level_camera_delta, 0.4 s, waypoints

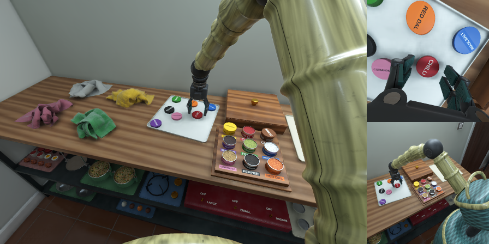R 76 520 690, 0 100 0, 97 0 -23, 71. Base. Head 1 41. Camera 1382, 0 66 75, 100 0 0

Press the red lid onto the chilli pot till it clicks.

R499515501 B500500500
